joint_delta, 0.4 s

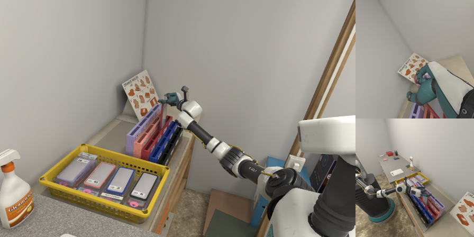R joints 37 56 62 10 -30 107, 576 -752 1159, 96 -6 -29, -2 -99 14, 40, tips 15 19 124, 21 42 64, 3 107 126, -10 38 59, -21 38 54. Torso joints 336. Base. Camera 244 379 1650, 18 -87 -45, -95 -27 13

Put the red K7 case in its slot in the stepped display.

R481506502504505513485t501506500i500500500m501492501r499500500l501500500 B500500500
